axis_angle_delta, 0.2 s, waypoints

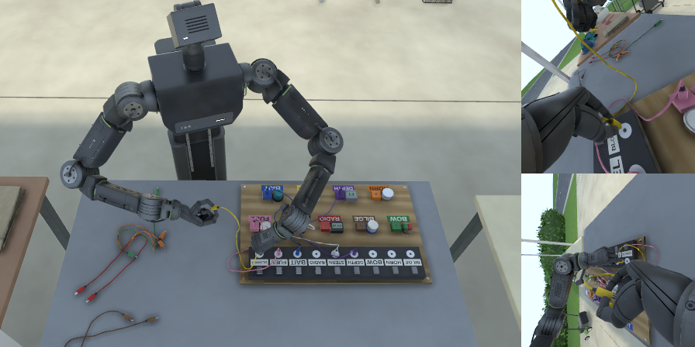R 389 -34 239, -19 97 17, 66 26 -71, 4, tips 15 26 91, 16 48 92, 6 38 56, -8 35 49, -18 34 45. L 489 80 88, -5 -2 -100, 7 100 -3, 2, tips 12 -29 105, 13 -48 105, 6 -38 53, -9 -35 47, -18 -35 43. Base. Camera 1162 -169 1436, -57 21 -79, 31 95 3

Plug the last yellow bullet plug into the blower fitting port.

right position: 0.0 0.0 0.0; rotation: 0.52 -0.84 -0.15 0.1; gripper: 0.1; thumb: 0.1 0.4 -0.1; index: 0.1 -0.3 -0.2; middle: 0.0 0.0 0.0; ring: 0.0 0.0 -0.1; little: 0.0 0.0 0.0
left position: 0.1 0.1 -1.3; rotation: -0.94 0.35 0.00 0.5; gripper: 0.0; thumb: 0.2 -1.4 -0.5; index: 0.2 1.3 -0.5; middle: 0.0 0.0 0.0; ring: 0.0 0.0 0.0; little: 0.0 0.0 0.0
base: 0.0 0.0 0.0
